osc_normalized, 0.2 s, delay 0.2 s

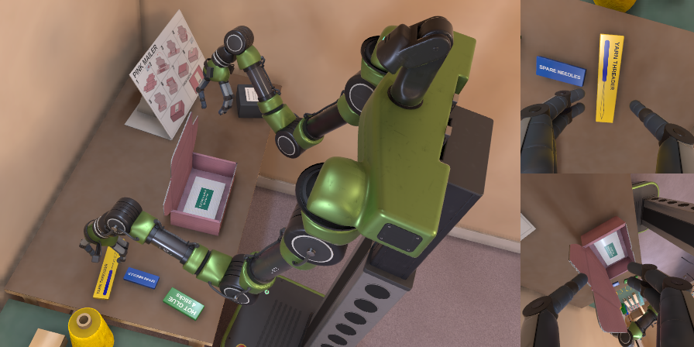R 532 -273 275, -19 44 -88, -96 10 26, 55, tips 0 -36 145, 12 36 146, -12 36 147. L 604 251 92, -1 0 -100, 95 32 -1, 62, tips 0 40 145, 12 -39 146, -12 -39 147. Base. Camera 110 741 1372, 13 -60 -79, -91 -38 14

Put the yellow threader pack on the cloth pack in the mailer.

[0.000, 0.000, 0.000, 0.000, 0.000, 0.000, 0.12, 0.000, 0.000, 0.000, 0.000, 0.000, 0.000, 0.000, 0.000, 0.000, 0.006, 0.002, -0.139, 0.000, 0.000, 0.000, -0.03, 0.000, 0.000, 0.000, 0.000, 0.000, 0.000, 0.000, 0.000, 0.000, 0.000, 0.000, 0.000]
